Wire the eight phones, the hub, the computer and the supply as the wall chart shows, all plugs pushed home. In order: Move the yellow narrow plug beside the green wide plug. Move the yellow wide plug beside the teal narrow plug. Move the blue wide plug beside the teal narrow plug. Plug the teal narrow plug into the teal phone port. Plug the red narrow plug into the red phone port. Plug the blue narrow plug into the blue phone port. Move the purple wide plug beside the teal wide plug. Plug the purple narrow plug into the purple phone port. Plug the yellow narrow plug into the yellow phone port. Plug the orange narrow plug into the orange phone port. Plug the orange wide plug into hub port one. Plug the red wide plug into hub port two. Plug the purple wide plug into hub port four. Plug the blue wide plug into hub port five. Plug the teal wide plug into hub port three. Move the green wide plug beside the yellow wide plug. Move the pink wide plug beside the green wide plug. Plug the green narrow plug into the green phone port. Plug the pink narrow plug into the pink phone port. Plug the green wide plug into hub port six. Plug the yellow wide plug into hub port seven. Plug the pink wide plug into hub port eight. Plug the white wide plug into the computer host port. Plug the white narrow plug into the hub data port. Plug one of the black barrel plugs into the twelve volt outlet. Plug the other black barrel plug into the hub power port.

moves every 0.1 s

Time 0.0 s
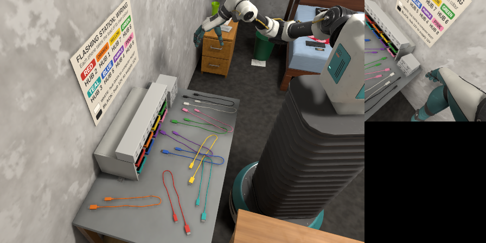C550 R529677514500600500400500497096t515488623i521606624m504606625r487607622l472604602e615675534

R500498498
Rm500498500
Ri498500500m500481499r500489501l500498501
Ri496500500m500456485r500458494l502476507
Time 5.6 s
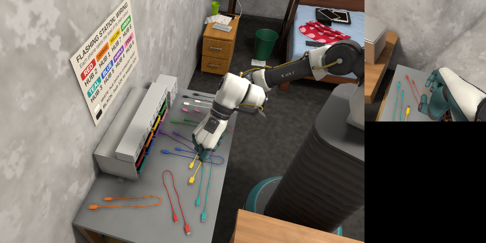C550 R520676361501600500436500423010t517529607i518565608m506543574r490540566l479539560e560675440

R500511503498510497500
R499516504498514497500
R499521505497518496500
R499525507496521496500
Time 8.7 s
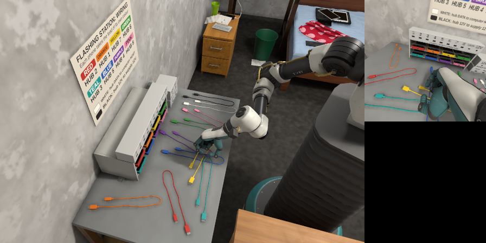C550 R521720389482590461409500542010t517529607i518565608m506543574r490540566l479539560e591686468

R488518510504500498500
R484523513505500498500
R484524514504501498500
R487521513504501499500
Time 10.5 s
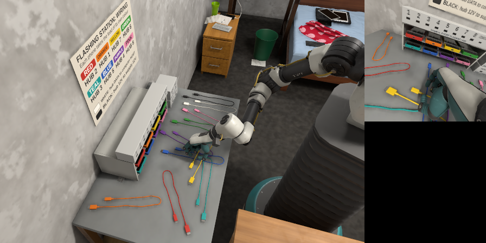C550 R510737396486594469409500543010t517529607i518565608m506543574r490540566l479539560e592690463

R493519487
R496516491
R498512495
R500506499
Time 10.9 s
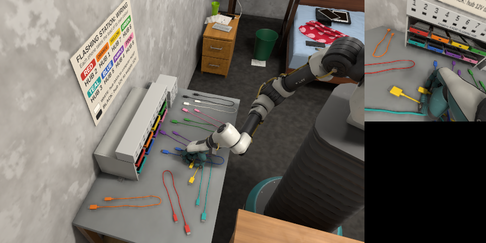C550 R508744392485594470410499543010t517529607i518565608m506543574r490540566l479539560e596697454

hold
hold
Rt500499501
Rt500504501i500495500
hold
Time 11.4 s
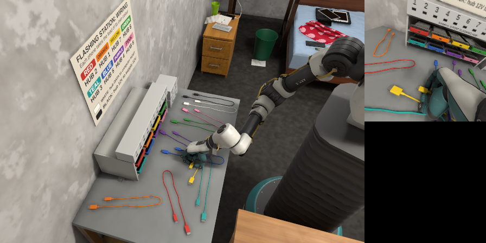C550 R508745392485594469410499543009t518530606i518564608m506543574r490540566l479539560e596697453

Rt500504500i501495500
Ri501495500
Ri500495500
Rt499500500i500499500
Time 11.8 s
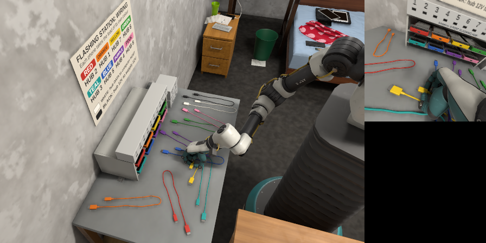C550 R508745392484594469410499543003t518533606i519558608m506543574r490540566l479539560e596697453

Rt500506497i501493496m500500498r500500498l500500499
Rt501514493i503486492m500500497r500500497l500500497
Rt502519489i504482488m500500497r500500497l501500497
R500500500i504482488m500500497r500500497
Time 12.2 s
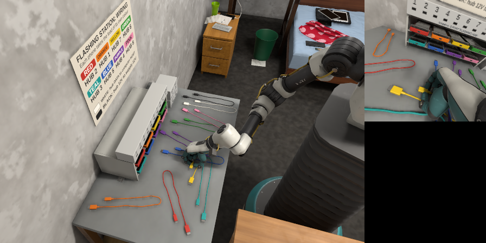C550 R508745392484594469410499543000t518535605i519556607m506543571r490540563l479539557e596697453

Rt502519489m500500497r500500497l501501498
Rt502517491i503484490m500500497r500500497l500500498
Rt502519490i504482489m500500497r500500497l500500498
Rt502519489m500500497r500500497l500500498
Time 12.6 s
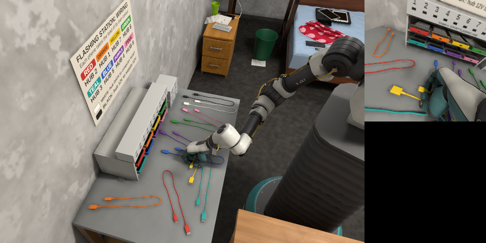C550 R508745392484594469410499543000t518535606i519556607m506544568r491540560l479540555e596697453

Rm500500497l500501498
Ri504482488m500500497r500501498l500501498
hold
Rm500501498r499501499l500501498
hold
R501499500m500501499r500501499l500501499
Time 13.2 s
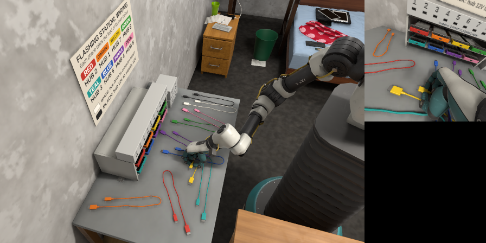C550 R508745392484594469410499543000t518535606i519556607m506544563r490541557l478541551e596697453

R500495501
R499490502500502500500
R496485508500508500500t502516492i503485491r499501499
R492483514500515500500t501511494i502489494m500501499l500500499
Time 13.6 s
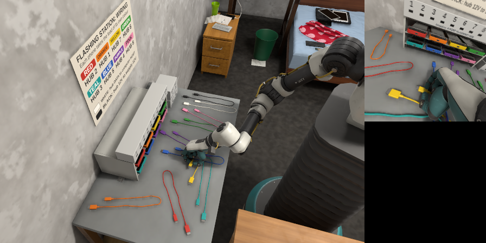C550 R507742394483594470412500548001t517535606i519556608m506545563r490542556l478542551e594696455

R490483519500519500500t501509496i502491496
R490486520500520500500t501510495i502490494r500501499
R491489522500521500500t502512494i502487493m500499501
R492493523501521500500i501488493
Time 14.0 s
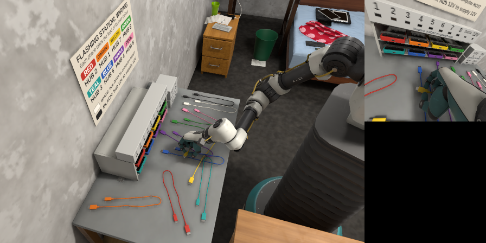C550 R502736403475594475429500571001t517535606i519556608m506546562r490543555l478542550e589693455

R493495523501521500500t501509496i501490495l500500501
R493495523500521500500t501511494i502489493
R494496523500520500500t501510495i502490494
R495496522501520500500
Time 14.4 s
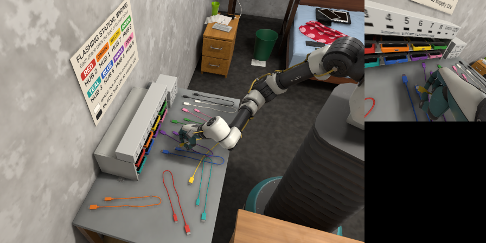C550 R499735413469594484453500588001t517534606i519556608m506545563r490543555l478542551e585691454

R497498522501519500500
R500499520500518500500
R502500519500516500500
R503500518500515500500
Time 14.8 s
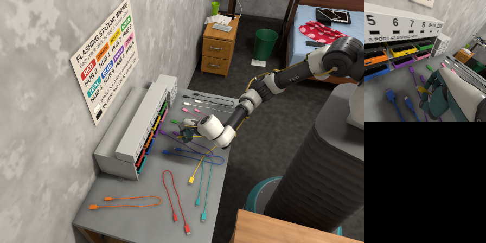C550 R498735422466594492476500597001t517534606i519556608m506545563r490543555l478542551e582690453

R504501517501515500500
R504501517501515500500
R504501517500515500500
R504501517500514500500
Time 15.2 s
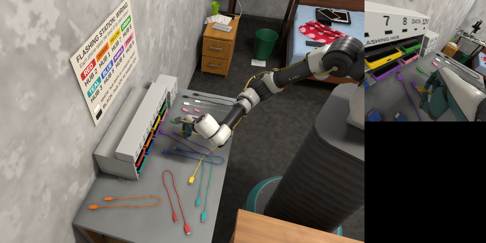C550 R499736431465594500500500600001t517534606i519556608m506545563r490543555l478542551e580689454

R504501517500514500500
R504502517500515500500
R503506515500514500500
R503511513500512499500
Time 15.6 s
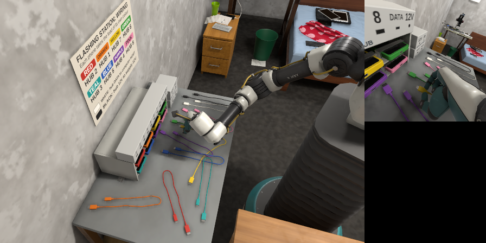C550 R501738437466594506519500598001t517534606i519556608m506545563r490543555l478542551e578687454

R503514508500507499500
R502513503501503500500
R501508500
hold
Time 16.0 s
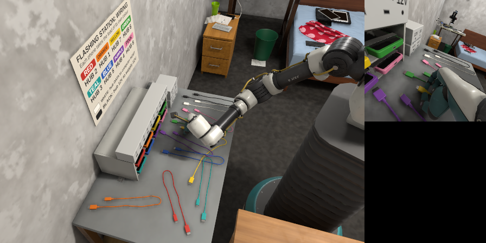C550 R501744441467594510528499596001t517534606i519556608m506545563r490543555l478542551e579689451

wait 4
R501498500
hold
hold
R501498500
hold
Rt501507496i501493496
Rt500503499i500497499
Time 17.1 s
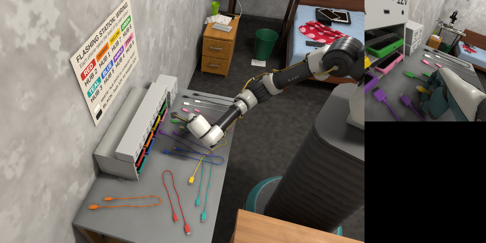C550 R501744441467594510527499596001t517534606i519556608m506545563r490543555l478542551e579689451

Rt500499500i500501500
R501497500t500497500i500503500
R501495500t500495500i500504499
R501490499t500493501i499508499m500499505r500498504l501498503
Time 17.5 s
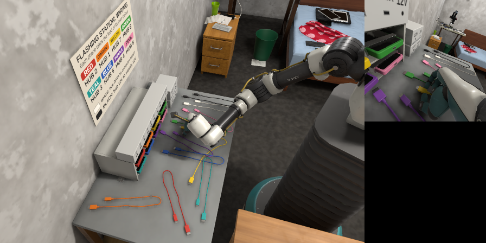C550 R501743441467594510527499596006t517531606i518560608m506545563r490543555l478542551e579689452

R501484497500499500500t500497500i499506500m500499506r500499503l500499503
R502481488500492500500m500500506r500498506l501498505
R505484477500483500500t501502499m500500506r500499504l501499503
R506489468500477500500m500500505
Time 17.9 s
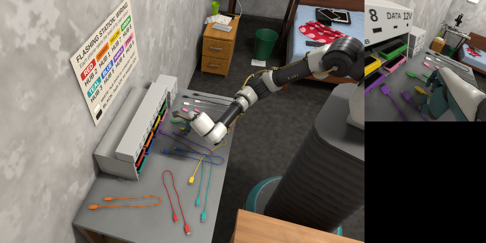C550 R502738437466594507520499598012t517528606i517565608m506544569r490541561l478540555e579687455

R507494462500473500500t500501500i500499500r500500502l500500502
R507498460500471500500m500500502r500500502
R507499460500471500500r500500502
R506498460500471500500r500500502l501500502
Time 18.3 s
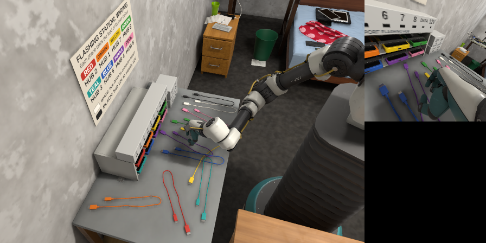C550 R504736421466594494480499598010t517529606i517565608m506544574r490541564l478539558e586693453

R506498460500471500500r500500502
R507498460499471500500
R507498460499471500500
R506498460500471500500
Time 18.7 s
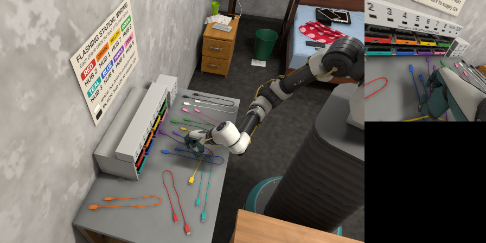C550 R507736402473594479437500578010t517529606i517565608m506544574r490541566l479539559e592698450

R506498460500471500500
R506498463499474501500
R505498467499477500500
R504498476499483500500
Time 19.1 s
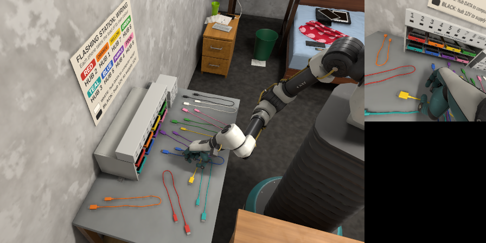C550 R510735388482594472415499552010t517529606i517565608m506544574r490541566l479539559e595700446

R503498483500488500500
R502498491500494500500
hold
hold
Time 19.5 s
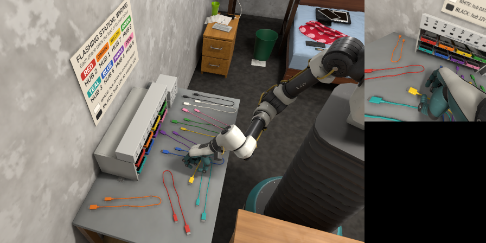C550 R510735382486594469408499539010t517529606i517565608m506544574r490541566l479539559e596701445

hold
hold
R498505494
R496512488
R495517484499499500500
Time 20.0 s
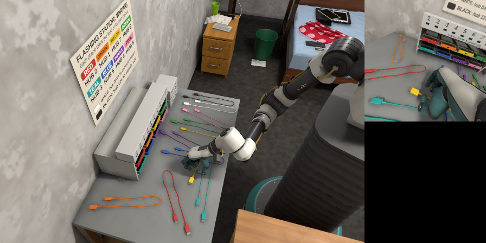C550 R509738380486594469408500539010t517529606i517565608m506544574r490541566l479539559e596702441

R495518486
R497516491
R499511495
R500505499
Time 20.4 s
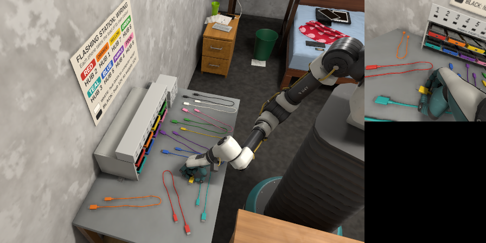C550 R508744375487594468408500538010t517529606i517565608m506544574r490541566l479539559e598704435

hold
hold
Rt500505500i501495500
hold
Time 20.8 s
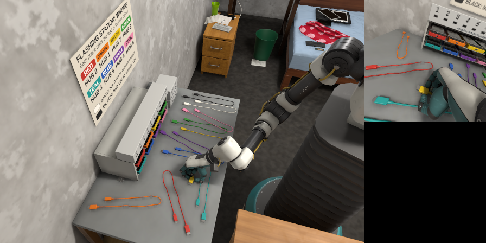C550 R508745375487594468408500538007t518531606i518562608m506544574r490541566l479539559e598704435

Ri501495500
Rt500499500i500499500
Rt500506497i501493496m500500498r500500499l500500499
Rt501513493i502486492m500500497r500500497l500500497
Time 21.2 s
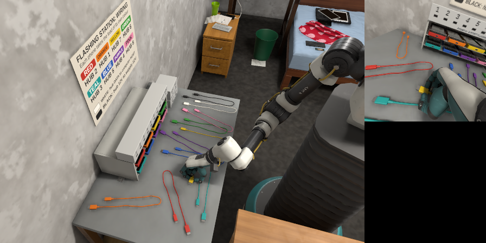C550 R507745375486594468408500538005t518532606i519560607m506544574r490541565l479539559e598704435

Rt502519490i504482489m500500497
Ri504482489m500500497r500500497l501501497
Rt502519490m500500497r500500497
Rt501519489i504481489m500500497l501501498
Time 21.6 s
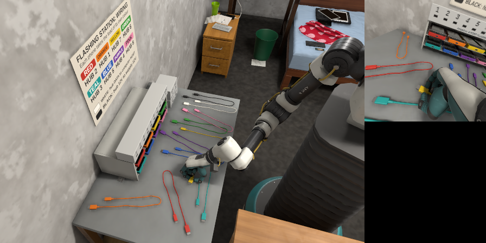C550 R507745375486594468408500538004t519533606i518559607m507544569r490541561l479540555e598704435

Rm500500497r500500497l500500498
hold
Ri504481488m500500497r500501497l500500498
hold
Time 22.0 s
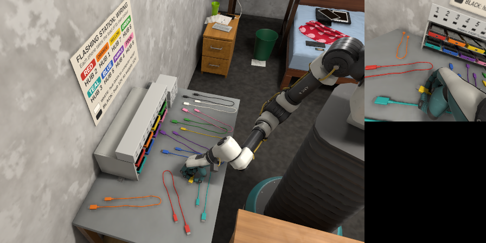C550 R507745375486594468408499538004t519533606i518559608m507544565r490541558l479540553e598704435

Rt501520488m500500497r500501498l500501498
hold
hold
R502496499m500501499r499501499
R502491499
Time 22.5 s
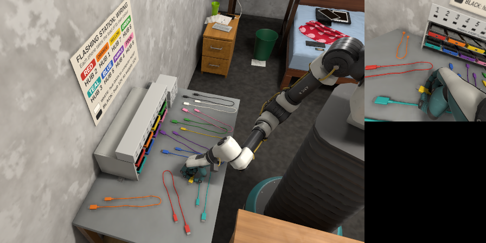C550 R507745375486594468408500538004t519533606i518559608m507544563r490542556l478541551e598704435

R503482498500499500500t501518490i504483489r500501499l500501500
R507477496500498500500t500514493i502486492m500501499r500501499l500501499
R516483492500496500500t500509495i502491495
R525492488500495500500
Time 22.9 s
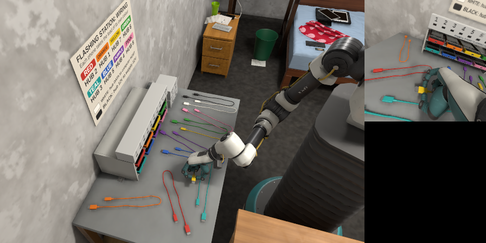C550 R509738374487594468407500536004t518533607i525558608m507545562r490543555l478542550e598704436

R529498487500495500500i495491494
R527499487500495500500m500500501
R524500488500495500500
R523501489500495500500
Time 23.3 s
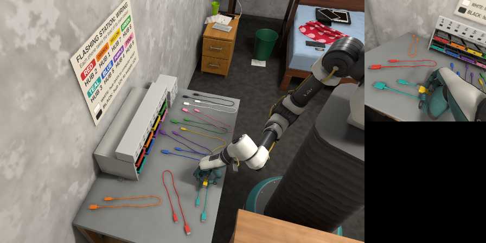C550 R522737368490594467404500529005t518533606i518559608m507546562r490543555l478542550e608707433

R521506490500496500500
R518511491500497500500
R512514494500498499500
R505513497
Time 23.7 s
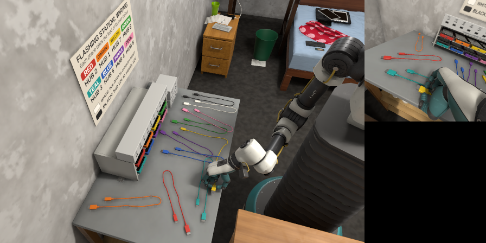C550 R529742365492594467403500524005t518533606i518559608m507546563r490543555l478542550e615709430

R501508499
hold
hold
hold
